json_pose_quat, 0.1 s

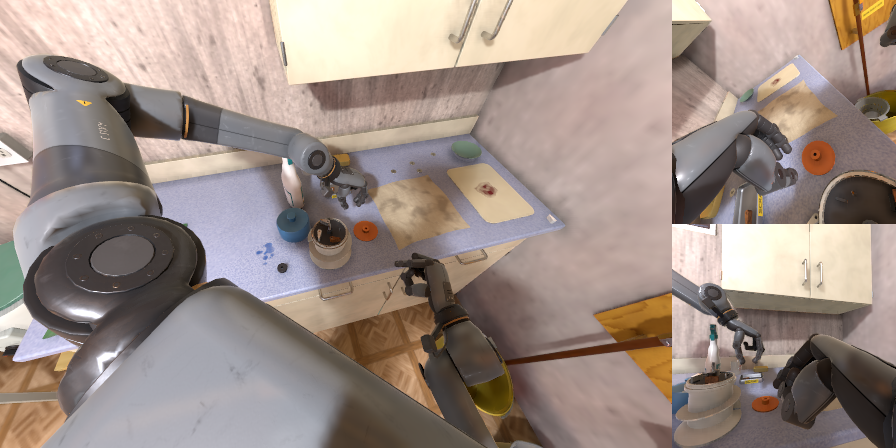R 403 19 140, 26 79 -55, 82 13 57, 0, tips 24 44 80, 23 47 124, 6 44 75, -13 40 67. L 522 218 141, 0 -3 -100, -81 59 -2, 22, tips 17 -28 124, 25 -66 124, 6 -66 125, -13 -40 66. Base. Head 30 54. Camera 113 37 645, 51 29 -81, 50 -87 0
{"right": {"position": [0.403, 0.019, 0.140], "rotation": [0.119, -0.477, -0.741, -0.458], "gripper": 0.000, "thumb": [0.024, 0.044, 0.080], "index": [0.023, 0.047, 0.124], "middle": [0.006, 0.044, 0.075], "ring": [-0.013, 0.040, 0.067]}, "left": {"position": [0.522, 0.218, 0.141], "rotation": [0.008, 0.454, -0.891, 0.014], "gripper": 0.022, "thumb": [0.017, -0.028, 0.124], "index": [0.025, -0.066, 0.124], "middle": [0.006, -0.066, 0.125], "ring": [-0.013, -0.040, 0.066]}, "base": [0.000, 0.000, 0.000], "head": [0.523, 0.941]}

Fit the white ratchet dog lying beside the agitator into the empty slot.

{"right": {"position": [0.403, 0.018, 0.139], "index": [0.024, 0.048, 0.124], "middle": [0.006, 0.043, 0.075]}, "left": {"position": [0.523, 0.236, 0.123], "rotation": [0.014, 0.485, -0.874, 0.032], "thumb": [0.017, -0.027, 0.124], "index": [0.026, -0.066, 0.124], "ring": [-0.013, -0.040, 0.067]}}
